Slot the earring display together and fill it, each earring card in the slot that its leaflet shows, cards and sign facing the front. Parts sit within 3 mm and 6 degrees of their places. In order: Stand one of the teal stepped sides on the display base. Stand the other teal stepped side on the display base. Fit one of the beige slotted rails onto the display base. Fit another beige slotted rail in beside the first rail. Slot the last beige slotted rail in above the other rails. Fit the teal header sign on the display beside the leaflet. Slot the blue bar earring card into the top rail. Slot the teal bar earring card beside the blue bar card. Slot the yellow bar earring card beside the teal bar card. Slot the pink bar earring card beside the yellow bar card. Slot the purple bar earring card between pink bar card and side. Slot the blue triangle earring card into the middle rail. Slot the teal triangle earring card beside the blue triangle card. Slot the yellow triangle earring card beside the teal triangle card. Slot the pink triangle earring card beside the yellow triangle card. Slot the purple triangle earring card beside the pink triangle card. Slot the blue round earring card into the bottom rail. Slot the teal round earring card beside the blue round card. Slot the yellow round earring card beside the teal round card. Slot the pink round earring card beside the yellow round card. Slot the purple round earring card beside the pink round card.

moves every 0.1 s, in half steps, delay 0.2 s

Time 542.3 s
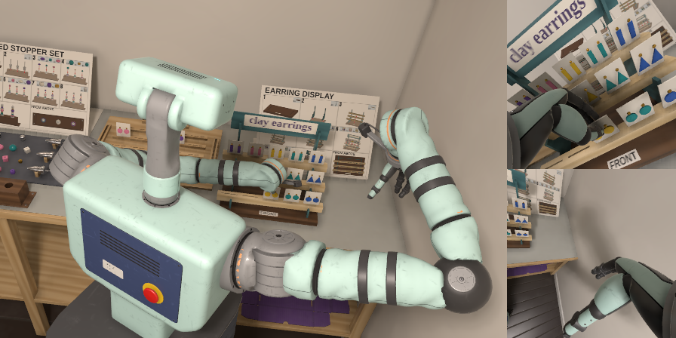C540 R593663434477596487583526550080t513490603i518589604m503590605e599640359 L544742515519597513512511401013t512473604i517448605m503447606e463709489

Lt500501501
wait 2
L496482499500508500500
L493466496497516500500
L484450487496520499500
L473438482497520500500e472494523
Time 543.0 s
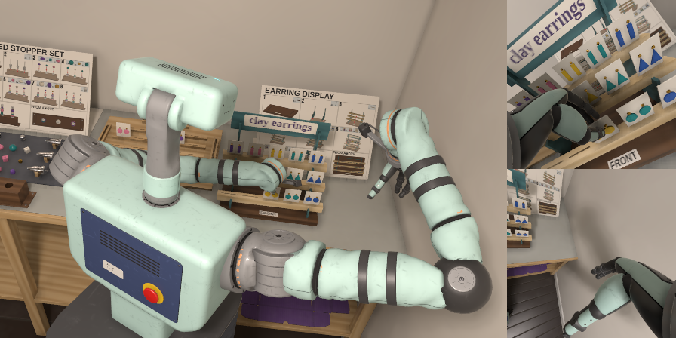C540 R593663434477596487583527550080t513490603i518589604m503590605e599640359 L544740515520597512508511401014t512474605i518447606m503447606e462708491

L449436483499512501500e465504518
L424440491e455518508
L408454510500500503500e443522508
L402470527500498506500e434516513
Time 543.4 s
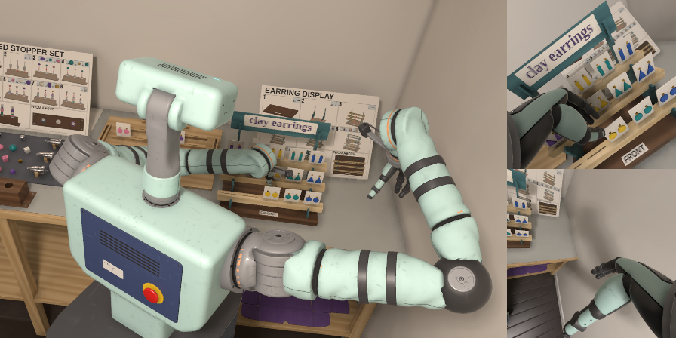C540 R593663434477596487582527550080t513490603i518589604m503590605e599640359 L536727512521597508496509400014t512474605i518447606m503447606e453710494

L401484539501498507500e424510517
L402492546501500507500e417500518
L404498551500500506500e411494518
L404500554500498506500e408486515
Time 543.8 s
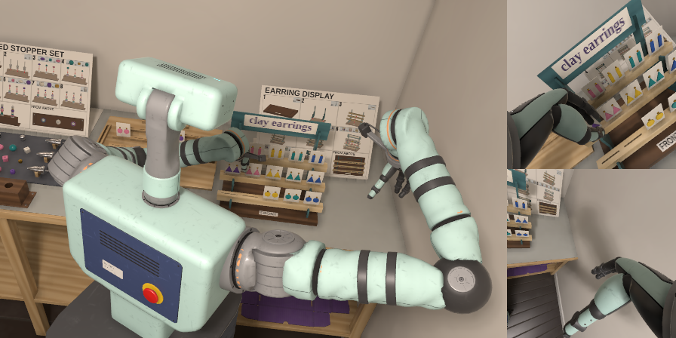C540 R593663434477596487583527550080t513490603i518589604m503590605e599640359 L515722518518598509496510401014t512474605i518447606m503447606e436712498

L405504555500498506500e407482511
L408508555500500506500e408478504
L409510559500500506500e411476498
L411510561501498504500e415474494
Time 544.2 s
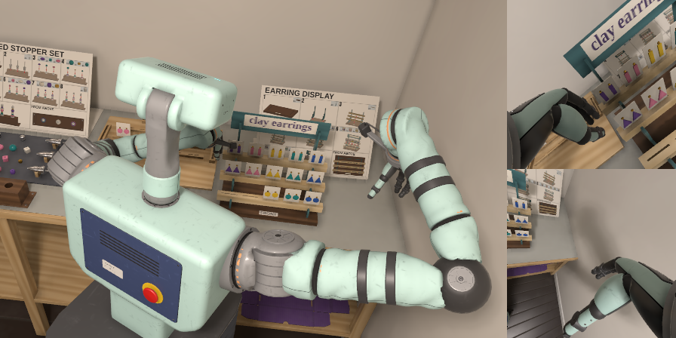C540 R593663434477596487583527550080t513490603i518589604m503590605e599640359 L494723530514599509496509401014t512474605i518447606m503447606e414709500

L412512559501498504500
L414512561501500504500
L414514561501500504500
L414516561501500504500
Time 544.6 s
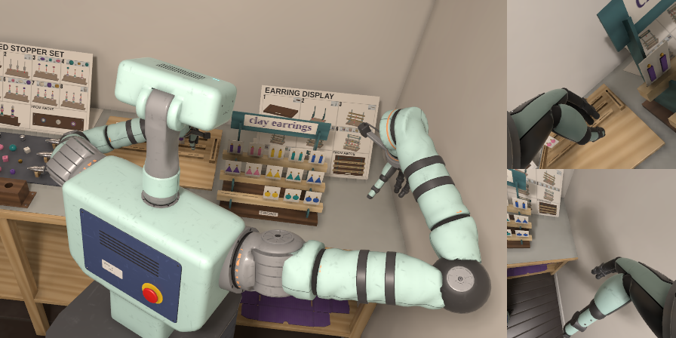C540 R593663434477596487583527550080t513490603i518589604m503590605e599640359 L475726543511599509496510401014t512474605i518447606m503447606e396703497

L416518561501500504500
L416518561501500504500
L416518561501498504500
L418518562503498506500
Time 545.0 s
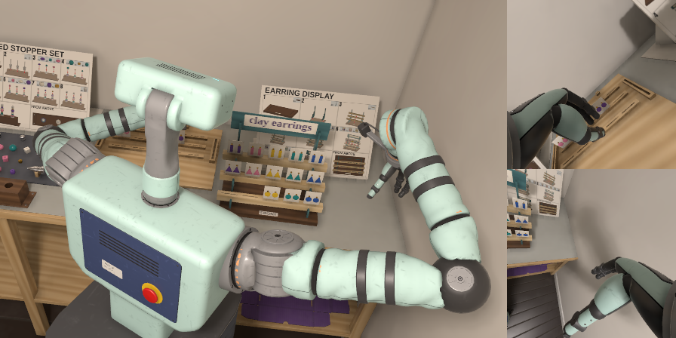C540 R593663434477596487583526550080t513490603i518589604m503590605e599640359 L456730557508599510495510401014t512474605i518447606m503447606e385698493

L418520562503500506500
L418522562501500504500
L418522562501500504500
L421524562501500504500
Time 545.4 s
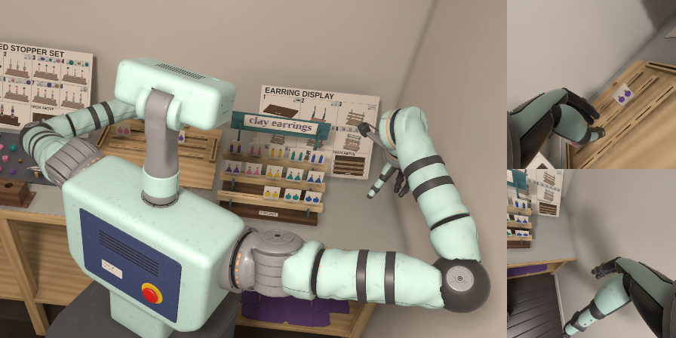C540 R593663434477596487583526550080t513490603i518589604m503590605e599640359 L435736573504599510495510401014t512474605i518447606m503447606e380694491

L421526562503498503500
L425526558503498503500
L438522545
L455518531
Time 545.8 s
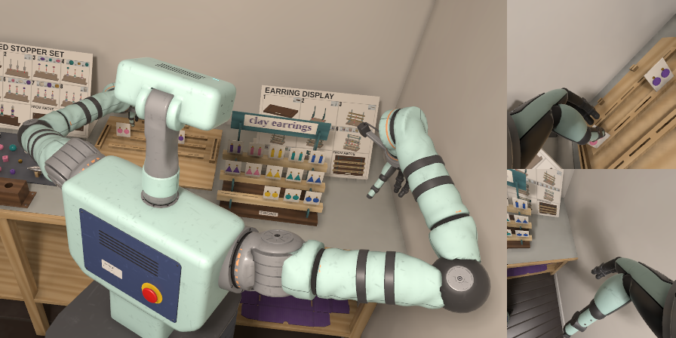C540 R593663434477596487583526550080t513490603i518589604m503590605e599640359 L419741585502599511495511401014t512474605i518447606m503447606e382694493

L477508514
L496500501
hold
hold
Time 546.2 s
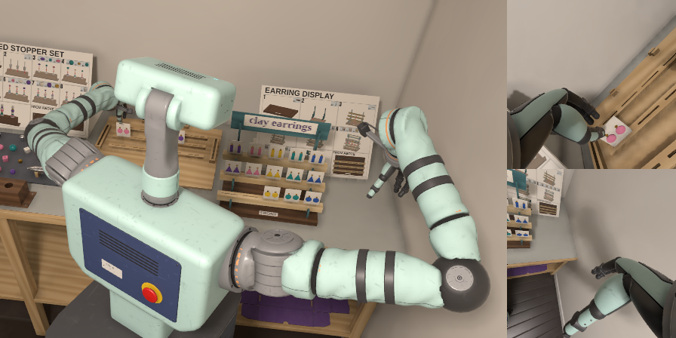C540 R593663434477596487583526550080t513490603i518589604m503590605e599640359 L411745591501599511495511401014t512474605i518447606m503447606e384694494

hold
hold
hold
L503498497
hold
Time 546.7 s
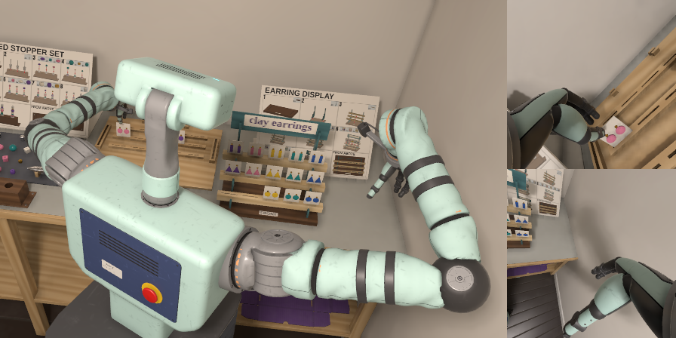C540 R593663434477596487583526550080t513490603i518589604m503590605e599640359 L411745591501599511495511401014t512474605i518447606m503447606e384694494

hold
hold
L500508500
L500522503
L500528500
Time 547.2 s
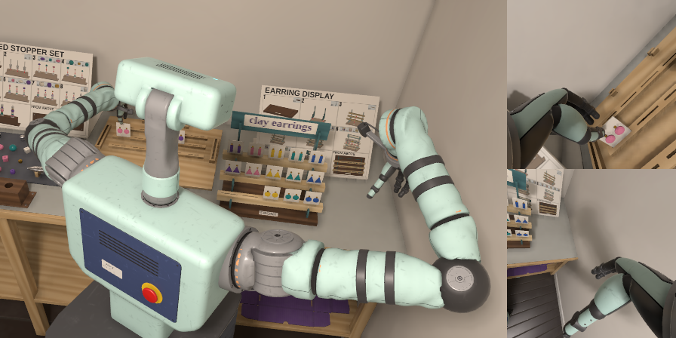C540 R593663434477596487583526550080t513490603i518589604m503590605e599640359 L412746591501599511495511401014t512474605i518447606m503447606e385695494

L501524496
L500514494
hold
hold
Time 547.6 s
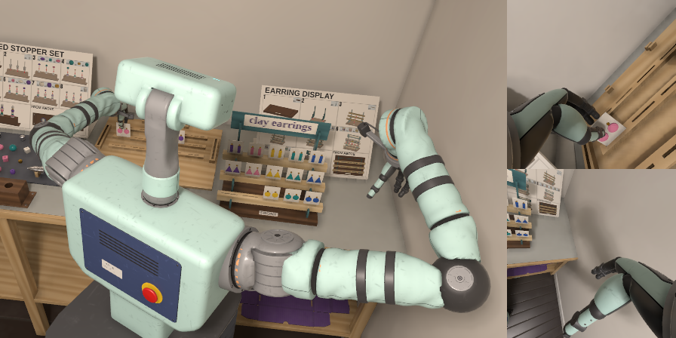C540 R593663434477596487583526550080t513490603i518589604m503590605e599640359 L412751592501599511495511401014t512474605i518447606m503447606e387698494

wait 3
Lt501494500i500507500m500506500
hold
Lt500494499i500508499m500506499
Lt500494499i500507499m500506499
